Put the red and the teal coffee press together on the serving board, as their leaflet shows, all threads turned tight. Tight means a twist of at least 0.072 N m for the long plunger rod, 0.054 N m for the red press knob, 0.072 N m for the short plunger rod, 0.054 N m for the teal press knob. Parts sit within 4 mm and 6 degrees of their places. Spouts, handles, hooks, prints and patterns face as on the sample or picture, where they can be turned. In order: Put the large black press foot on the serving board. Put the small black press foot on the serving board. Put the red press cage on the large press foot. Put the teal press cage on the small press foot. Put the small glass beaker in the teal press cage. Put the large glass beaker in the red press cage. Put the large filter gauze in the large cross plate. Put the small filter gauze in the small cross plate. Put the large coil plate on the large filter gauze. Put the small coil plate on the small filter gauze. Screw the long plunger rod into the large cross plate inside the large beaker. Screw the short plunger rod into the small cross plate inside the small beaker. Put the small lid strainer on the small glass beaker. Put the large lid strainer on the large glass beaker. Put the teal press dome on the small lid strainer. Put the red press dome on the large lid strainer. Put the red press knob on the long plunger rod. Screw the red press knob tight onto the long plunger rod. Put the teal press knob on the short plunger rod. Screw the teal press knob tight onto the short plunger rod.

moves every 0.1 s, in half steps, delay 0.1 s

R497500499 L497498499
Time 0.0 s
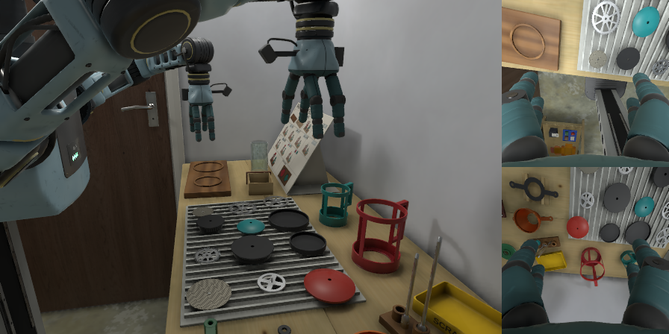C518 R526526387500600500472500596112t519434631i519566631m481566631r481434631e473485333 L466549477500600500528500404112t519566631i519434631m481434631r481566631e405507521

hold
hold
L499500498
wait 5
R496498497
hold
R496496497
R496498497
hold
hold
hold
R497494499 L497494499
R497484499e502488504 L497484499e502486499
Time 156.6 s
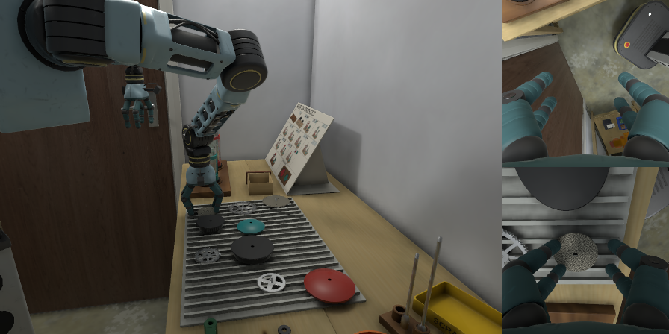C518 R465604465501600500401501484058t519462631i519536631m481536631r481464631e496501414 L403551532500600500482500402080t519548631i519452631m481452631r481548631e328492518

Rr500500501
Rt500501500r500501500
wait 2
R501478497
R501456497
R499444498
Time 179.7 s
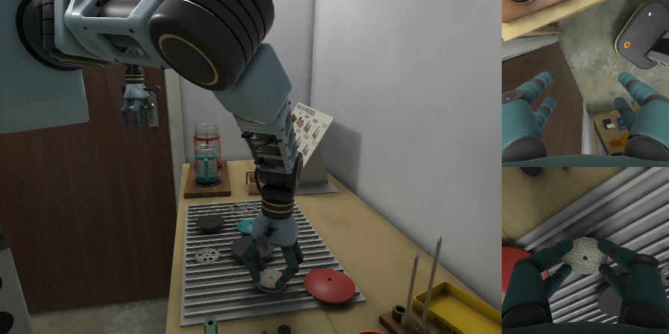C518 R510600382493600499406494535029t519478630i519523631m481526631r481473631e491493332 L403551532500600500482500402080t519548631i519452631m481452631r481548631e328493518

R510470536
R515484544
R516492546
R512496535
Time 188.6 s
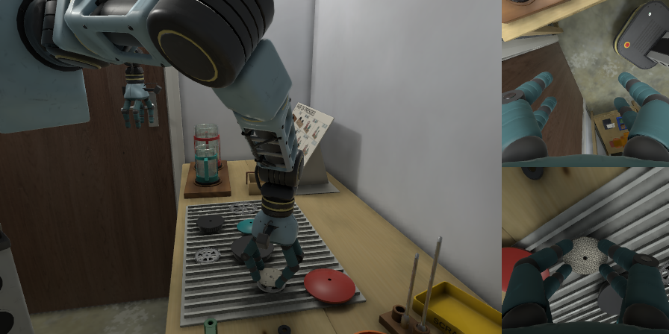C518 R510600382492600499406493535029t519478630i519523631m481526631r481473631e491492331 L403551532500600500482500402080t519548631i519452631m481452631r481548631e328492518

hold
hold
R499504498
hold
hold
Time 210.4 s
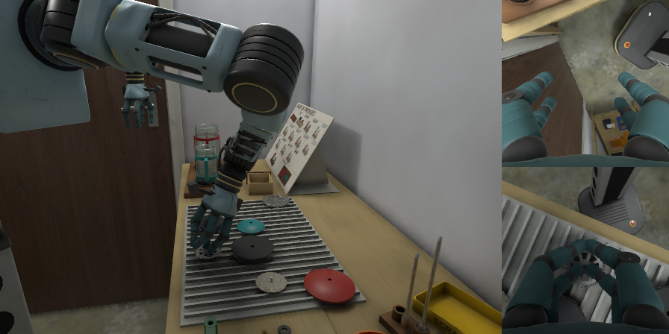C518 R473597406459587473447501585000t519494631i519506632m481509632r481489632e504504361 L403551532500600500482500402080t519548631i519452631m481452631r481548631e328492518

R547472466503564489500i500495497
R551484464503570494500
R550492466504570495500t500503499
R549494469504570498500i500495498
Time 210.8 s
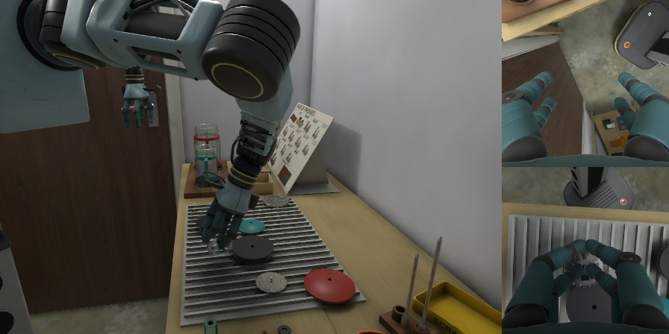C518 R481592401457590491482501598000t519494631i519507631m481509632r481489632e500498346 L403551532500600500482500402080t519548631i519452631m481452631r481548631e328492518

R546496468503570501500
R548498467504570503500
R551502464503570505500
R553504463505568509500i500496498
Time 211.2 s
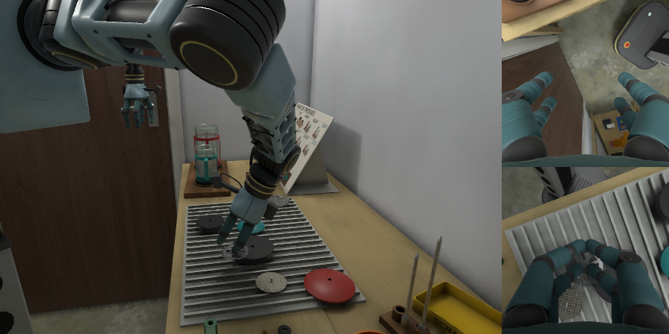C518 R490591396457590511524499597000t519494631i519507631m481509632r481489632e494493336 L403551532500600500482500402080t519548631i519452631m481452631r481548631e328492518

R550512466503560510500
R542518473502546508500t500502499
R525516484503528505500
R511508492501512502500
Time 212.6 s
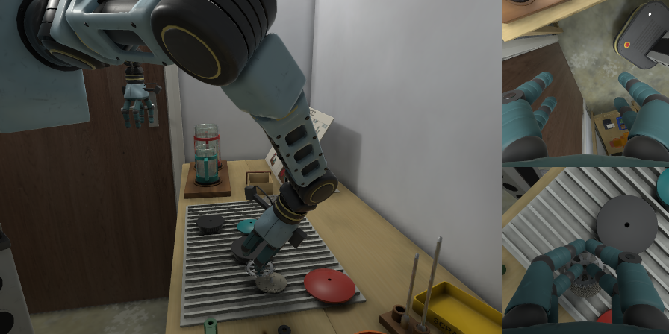C518 R503595389459587529558500582000t519494631i519507631m481509632r481489632e492492332 L403551532500600500482500402080t519548631i519452631m481452631r481548631e328492518

R519506485
R516506487
R513506491
R508506494
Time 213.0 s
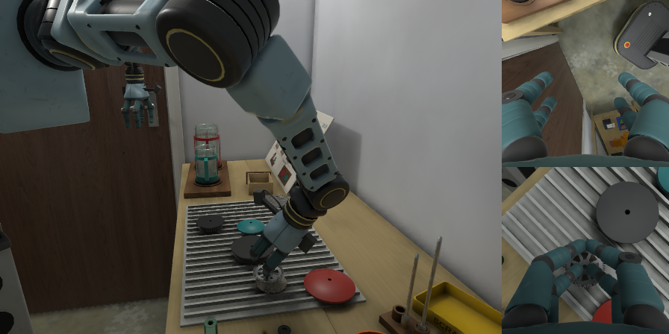C518 R507596386459587529557500582000t519494631i519507631m481509632r481489632e492492333 L403551532500600500482500402080t519548631i519452631m481452631r481548631e328492518

R504506495t500502499
R503510496
R499514498i500497498
R497516499
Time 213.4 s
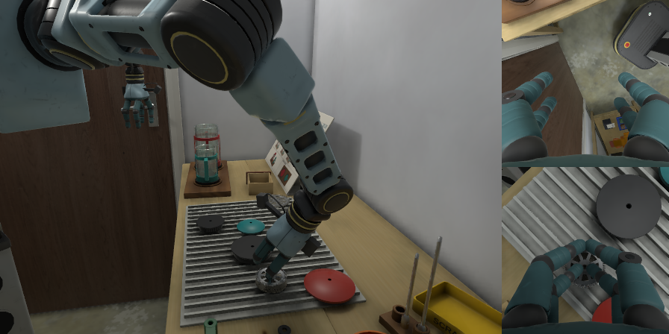C518 R508598385459587529557500582000t519494631i519507631m481509632r481489632e493493334 L403551532500600500482500402080t519548631i519452631m481452631r481548631e328492518

R497516499
hold
R499506498t500501499
hold
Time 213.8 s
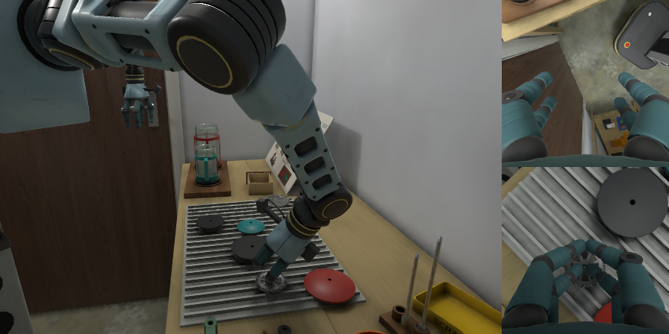C518 R508600385459587529557500582000t519494631i519507631m481509632r481489632e494494335 L403551532500600500482500402080t519548631i519452631m481452631r481548631e328492518

hold
Rt500502499
hold
Rt500501499i500498499m500494497r500506497
Rt500495500i500503500m500499498r500502498
Rt500490501i500509501m500505499r500497499
Rt500489501i500511501m500506500r500496500
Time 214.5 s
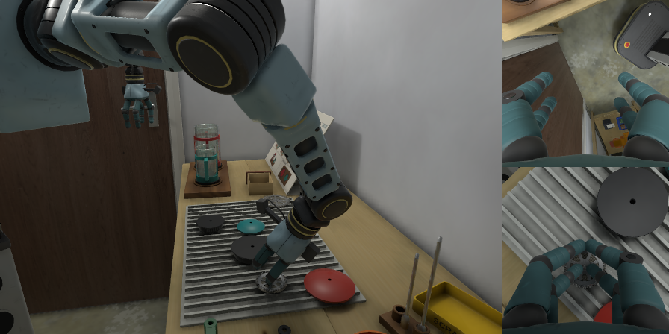C518 R508600385459587529557500582000t519492630i519508630m481509631r481489632e494494336 L403551532500600500482500402080t519548631i519452631m481452631r481548631e328492518

Rt500493501i500508501m500507500r500495500
Rt500498500m500506500r500495500
Ri500501500m500505500r500496500
Rr500497500
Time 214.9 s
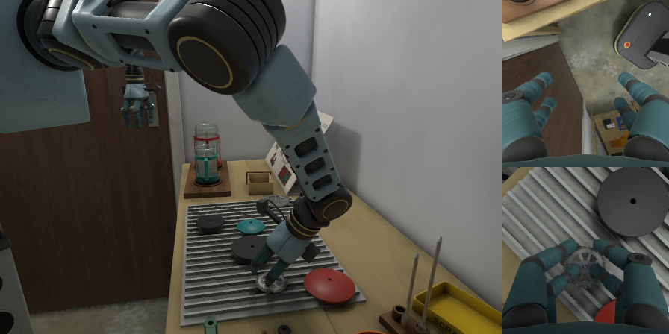C518 R508601385459587529557500582018t519482631i519517631m481515631r481485631e494494336 L403551532500600500482500402080t519548631i519452631m481452631r481548631e328492518

Rt500501500i500499500
hold
Rm500500501
Rt500501500i500499500r500500501
R498494501t500493500i500506499m500507500r500494500
R499468498503494496500t500481500i500519500m500522500r500482500
R506438494505484493500t500471500i500529500m500538498r500470500
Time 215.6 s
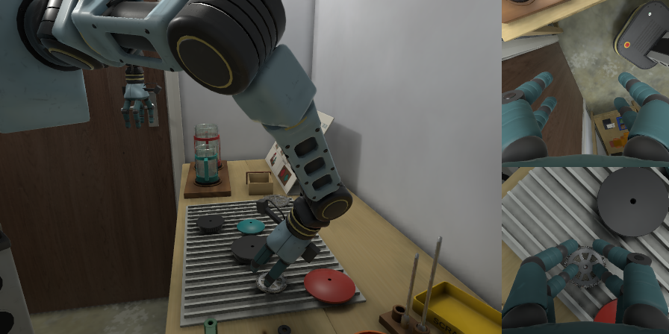C518 R508600385459587529558500582019t519482631i519517631m481518631r481482631e494494335 L403551532500600500482500402080t519548631i519452631m481452631r481548631e328492518

R523418483511464483500i500524500m500528499
R542414473517444473500m500512499r500485499
R554420466521428468500r500495499
R560430463522420465500m500498501
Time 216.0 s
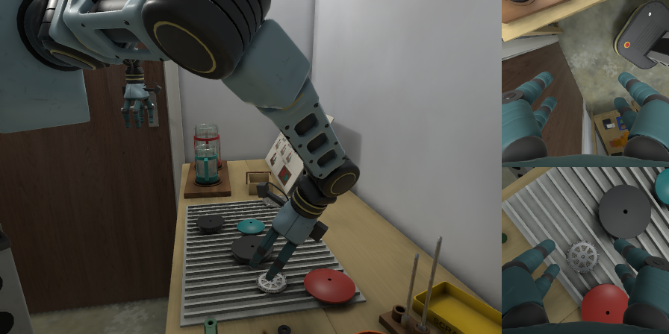C518 R512589383462589526542491590073t519455631i519544632m481549631r481454631e489490330 L403551532500600500482500402080t519548631i519452631m481452631r481548631e328492518

R560438463520418466500m500498500
R558444464519418467500
R555446463516418466500i500501500m500499500
R554448464514418467500e490500490
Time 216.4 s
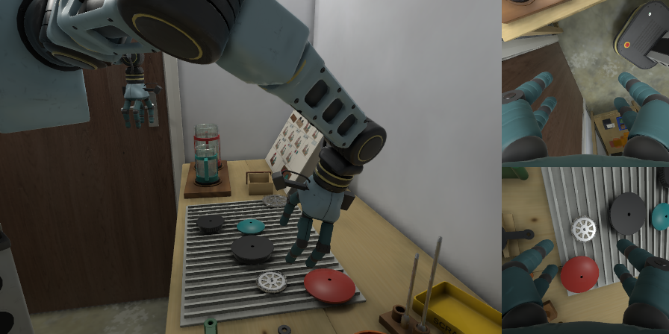C518 R522577377469593522492475596077t519454631i519546631m481547631r481453631e486487326 L403551532500600500482500402080t519548631i519452631m481452631r481548631e328492518

R550450466512416468500e491502491
R549452469510416472500e495504496
R549452469508414473500
R549452469506414474500
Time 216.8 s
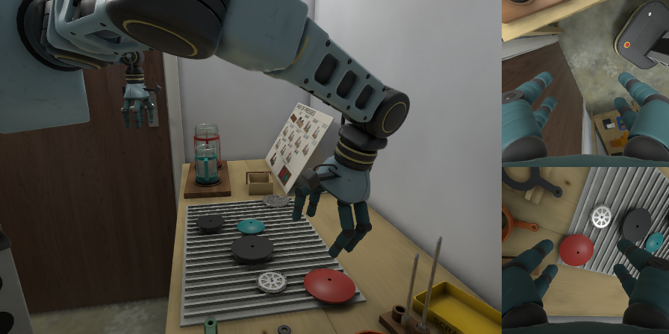C518 R532569371478596516442474577077t519453631i519547631m481547631r481453631e484487324 L403551532500600500482500402080t519548631i519452631m481452631r481548631e328492518

R549452469505414475500
R546452468503414476500
R548452467501412477500
R548452467500412479500
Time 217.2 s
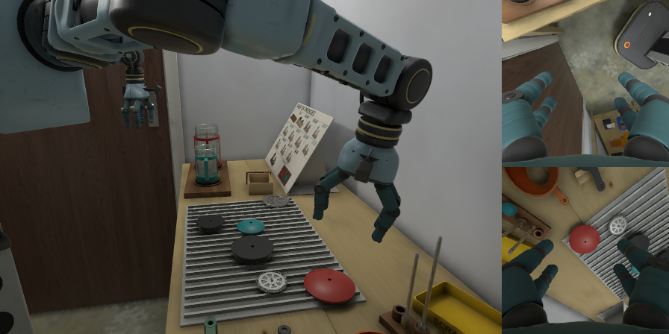C518 R541561365486598510408483536077t519453631i519547631m481547631r481453631e484486324 L403551532500600500482500402080t519548631i519452631m481452631r481548631e328493518

R553452467499412480500
R556454465497412481500
R562462462495412482500
R566474458491412484500
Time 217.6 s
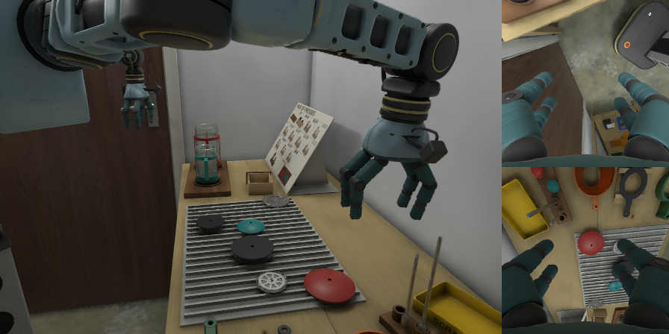C518 R551552359494600505401495484077t519453631i519547631m481547631r481453631e485486326 L403551532500600500482500402080t519548631i519452631m481452631r481548631e328493518

R574492451490412485500
R578506451488416486500
R573516454489426488500
R563518461490442490500
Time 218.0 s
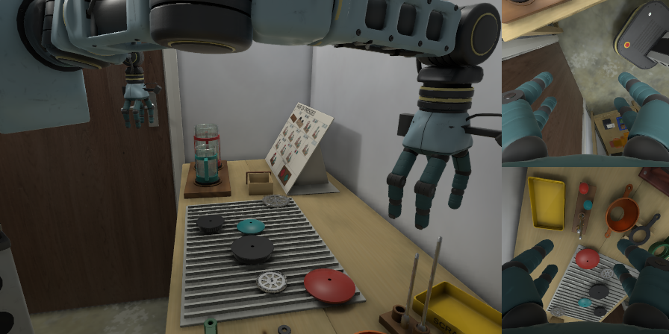C518 R564550351501600498422500437077t519453631i519547631m481547631r481453631e490487330 L403551532500600500482500402080t519548631i519452631m481452631r481548631e328493518

R538514473494464492500
R517506486
hold
hold
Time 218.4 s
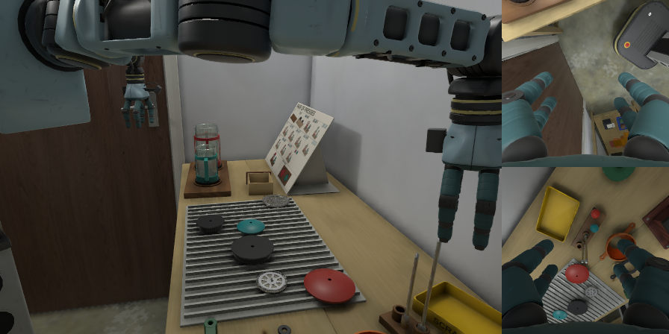C518 R573553346506600496442500419077t519453631i519547631m481547631r481453631e494489335 L403551532500600500482500402080t519548631i519452631m481452631r481548631e328492518

hold
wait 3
R496498502
hold
hold
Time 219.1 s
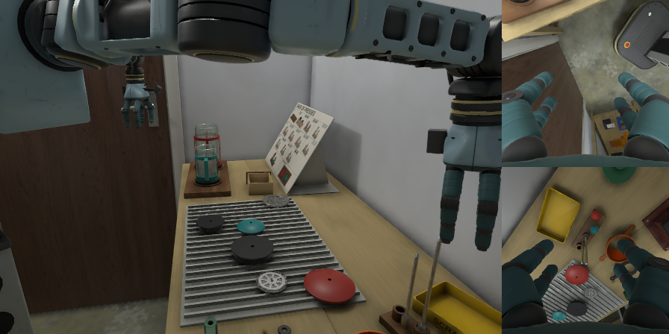C518 R573553346507600495442500419077t519453631i519547631m481547631r481453631e494489335 L403551532500600500482500402080t519548631i519452631m481452631r481548631e328492518

hold
R492506502500498500500
R488514504
R488520504
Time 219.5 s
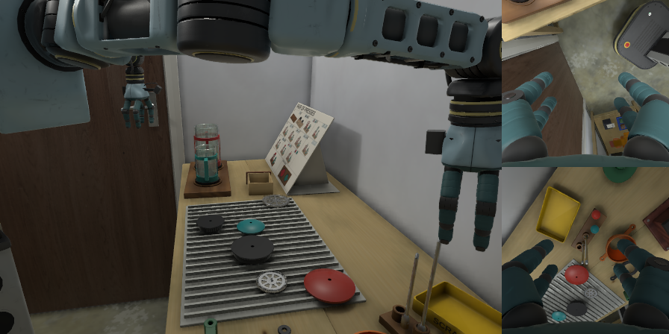C518 R572554346507600495442500418077t519453631i519547631m481547631r481453631e494489335 L403551532500600500482500402080t519548631i519452631m481452631r481548631e328492518

R490524503
R494538501
R496552500
R497562499
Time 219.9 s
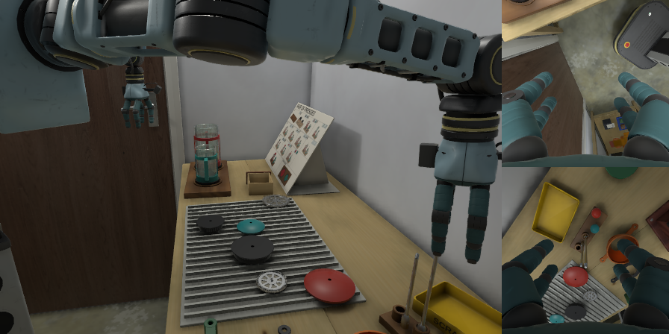C518 R571559347507600495443500418077t519453631i519547631m481547631r481453631e494489334 L403551532500600500482500402080t519548631i519452631m481452631r481548631e328492518

R497566499
R497566499
R497566499
R497566499
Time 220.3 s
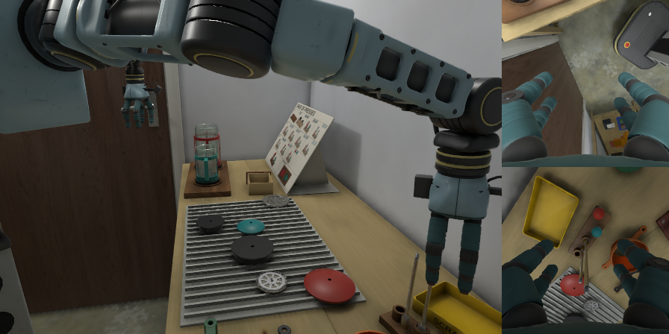C518 R571571347506600495443500418077t519453631i519547631m481547631r481453631e495492337 L403551532500600500482500402080t519548631i519452631m481452631r481548631e328493518

R497562499
R497542499
R497520499
hold
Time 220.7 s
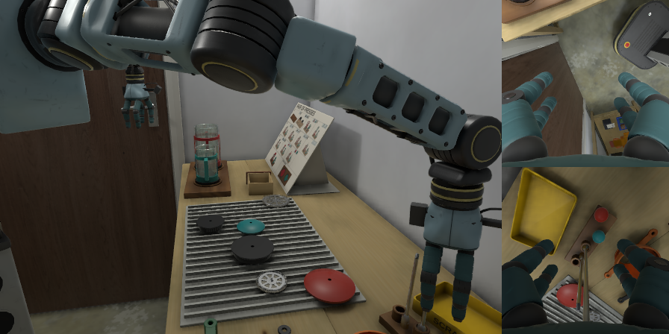C518 R571581347506600495443500418077t519453631i519547631m481547631r481453631e498495341 L403551532500600500482500402080t519548631i519452631m481452631r481548631e328492518

hold
hold
hold
Rt500499500m500484500r500516500
Rm500486501r500513501
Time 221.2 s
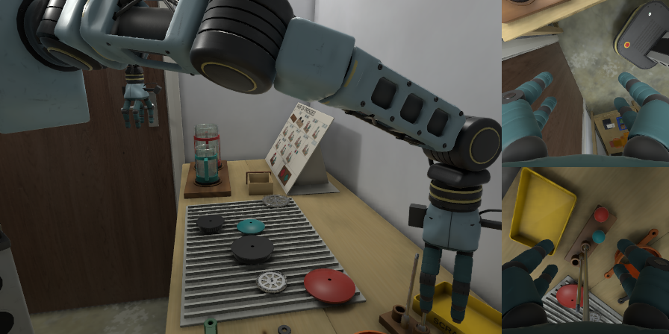C518 R571581347507600495443500418077t519453631i519547631m481547631r481453631e498496341 L403551532500600500482500402080t519548631i519452631m481452631r481548631e328492518

Rm500484499r500516499
R497500499m500484498r500516498
Rm500484497r500515497
Rm500485497r500515497
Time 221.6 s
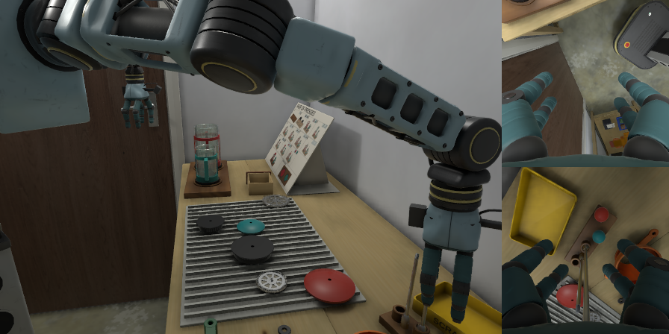C518 R571581347507600495443500418078t519453631i519547631m481529631r481471631e498496341 L403551532500600500482500402080t519548631i519452631m481452631r481548631e328493518

Rm500485496r500515496
Rm500486495r500514495
Rm500486494r500514494
Rm500487493r500513493
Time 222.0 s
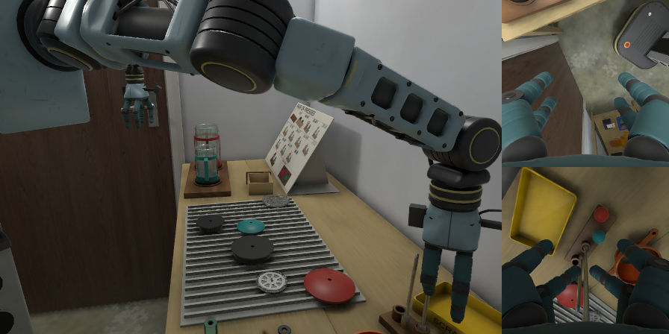C518 R571581347507600495443500418078t519453631i519547631m481511627r481489626e498496341 L403551532500600500482500402080t519548631i519452631m481452631r481548631e328493518

Rm500487493r500513493
Rm500487493r500513493
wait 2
R498488501 L503500467500508500500
R498476501 L506500435500518500500
R497454499 L510498404500530500500
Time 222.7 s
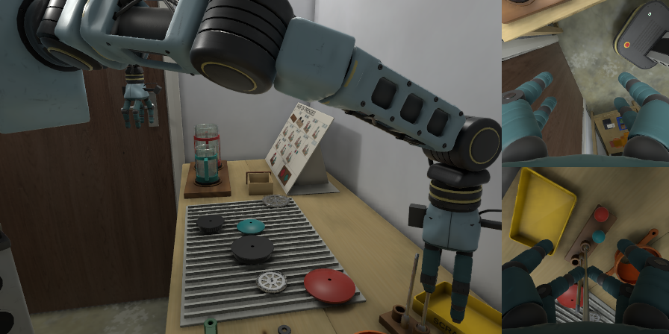C518 R571581347507600495443500418078t519453631i519547631m481509626r481492625e498495341 L403551531500600500481500402080t519548631i519452631m481452631r481548631e328493518

R497432499 L511498390500536500500
R497406499 L509500395500532500500
R498388501 L507500412500526500500
R496374502 L505500445
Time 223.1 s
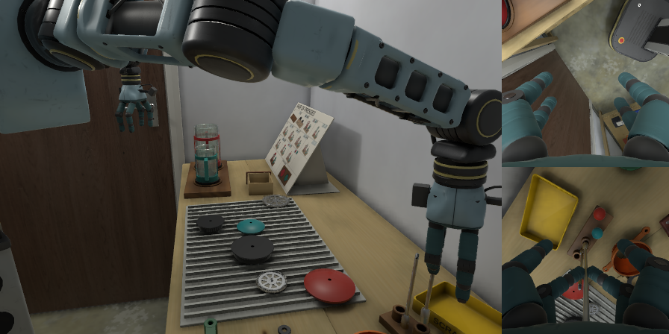C518 R571571347507600495443500418078t519453631i519547631m481509626r481492625e495492337 L406551514500600501463501407080t519548631i519452631m481452631r481548631e329493518

R495366503500496500500
R490374510499482503500 L498500492
R482388521499462503500
R473422535498440505500
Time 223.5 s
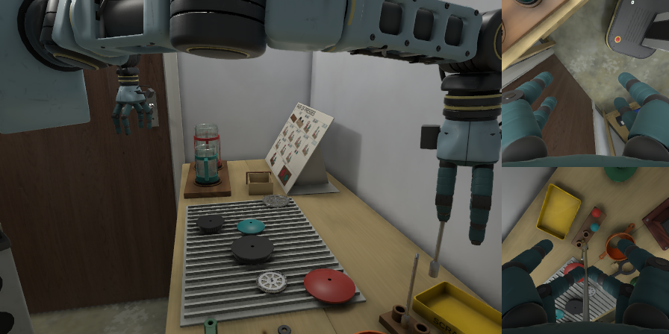C518 R571549347507600495445500416078t519453631i519547631m481509626r481492625e492488333 L407551507500600501457500410080t519548631i519452631m481452631r481548631e331494519

R467454545499422507500
R458496557498412508500
R452532567499406507500
R448564573499404507500
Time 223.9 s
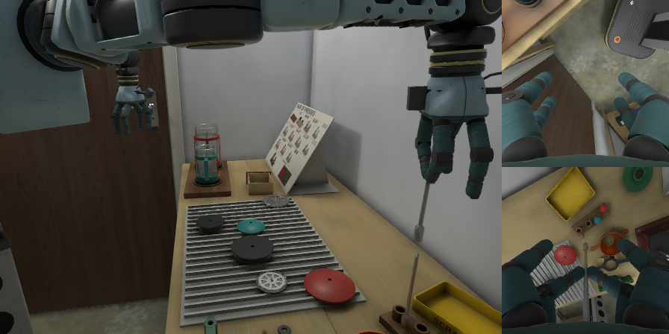C518 R566539355505600497484498401078t519453631i519547631m481509626r481492625e491486331 L407551507500600500457500410080t519548631i519452631m481452631r481548631e331494519

R447584574501404506500
R448592573501406506500
R449592570503412505500
R453582561503424505500
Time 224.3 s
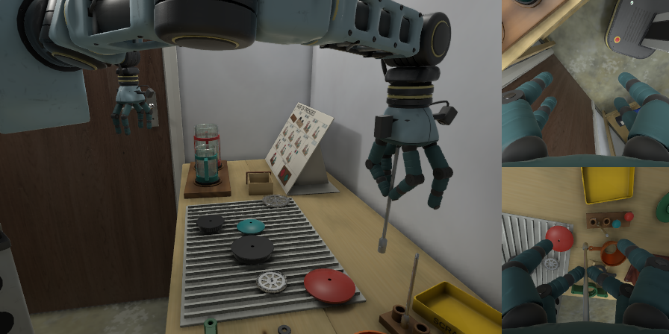C518 R558552367503600498540497409078t519453631i519547631m481509626r481492625e490486330 L407551507500600500457500410080t519548631i519452631m481452631r481548631e331494519

R461570550504440503500
R471550538504464503500
R477534526
R485518515
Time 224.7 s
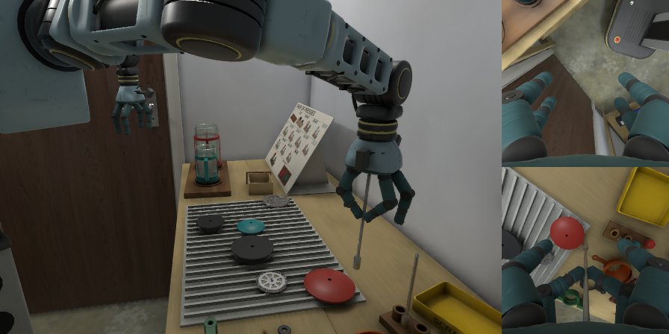C518 R551565377501600500572500431078t519453631i519547631m481509626r481492625e492488332 L407551507500600500457500410080t519548631i519452631m481452631r481548631e331494519

hold
hold
hold
hold
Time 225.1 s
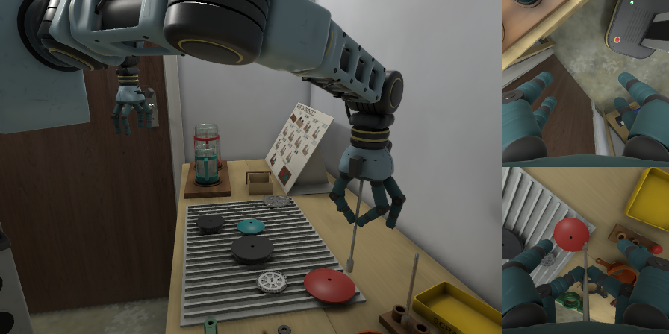C518 R550568379500600501573500432078t519453631i519547631m481509626r481492625e492488333 L407551507500600500457500410080t519548631i519452631m481452631r481548631e331494519

hold
L496500500
L495500503
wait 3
L497500499 B501501501
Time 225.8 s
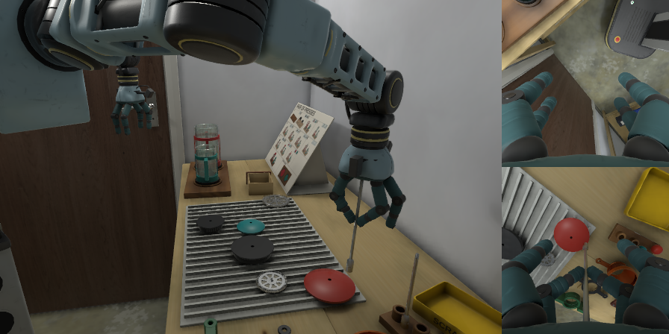C518 R550568379500600501573500432078t519453631i519547631m481509626r481492625e492488333 L406551507500600500457500410080t519548631i519452631m481452631r481548631e331494519

B507506509
B517515523
B528524538
R496496514497498499500 B537532549
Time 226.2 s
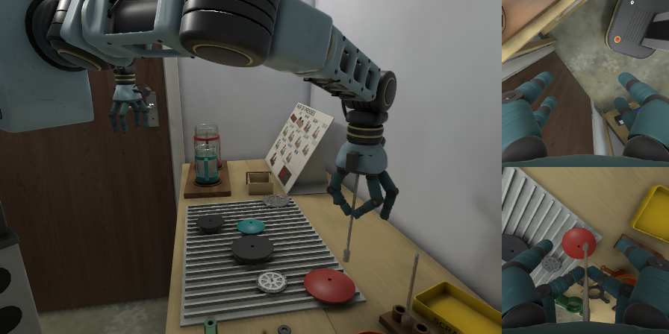C518 R551568391500600502576501435078t519453631i519547631m481509626r481492625e494488341 L401551513500600501462501408080t519548631i519452631m481452631r481548631e327494522

B541536555
B540536554
B535532547
B526524536
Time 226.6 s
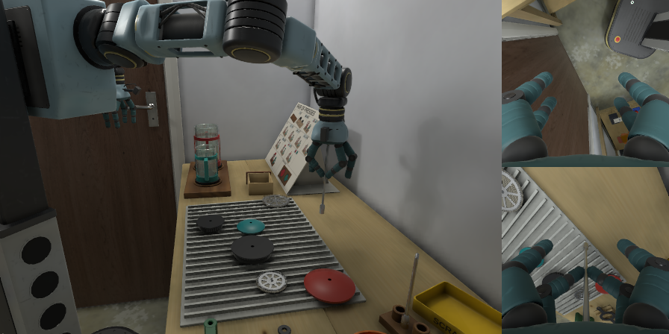C518 R548568445500600500586500449078t519453631i519547631m481509626r481492625e502488382 L382552540500600500477500403080t519548631i519452631m481452631r481548631e307494534

B515513521
hold
hold
hold
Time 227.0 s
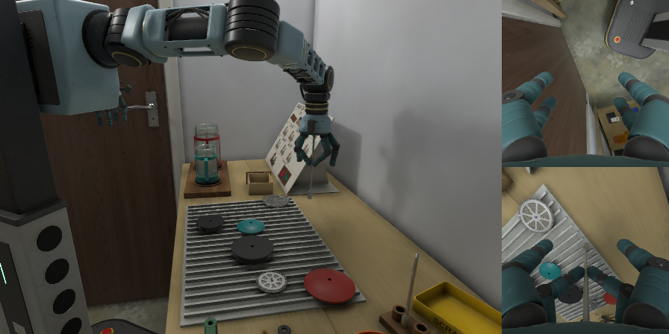C518 R545567460501600501589500454078t519453631i519547631m481509626r481492625e502488400 L373552546500600500482500402080t519548631i519452631m481452631r481548631e297493538

hold
hold
hold
hold
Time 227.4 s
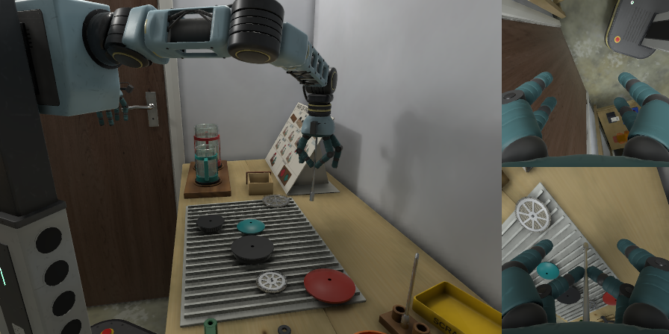C518 R546568459500600501589500454078t519453631i519547631m481509626r481492625e502488400 L374552546500600500482500402080t519548631i519452631m481452631r481548631e298494538

hold
hold
hold
hold
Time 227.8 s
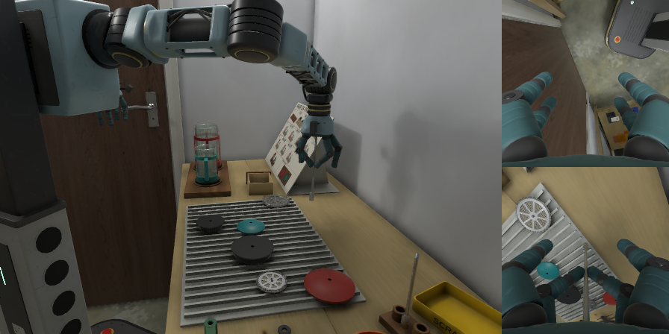C518 R546568459500600501589500454078t519453631i519547631m481509626r481492625e502488400 L374551546500600500482500402080t519548631i519452631m481452631r481548631e298494538

hold
R489498506
R480498513500496500500
R468498524501476502500
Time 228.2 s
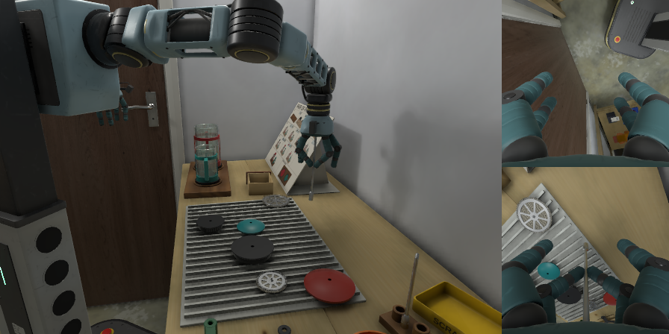C518 R545568460500600501589500454078t519453631i519547631m481509626r481492625e502488400 L374551546500600500482500402080t519548631i519452631m481452631r481548631e298494538

R459498533501452502500
R447500545504428503500
R440500553504414503500
R435500556505406502500
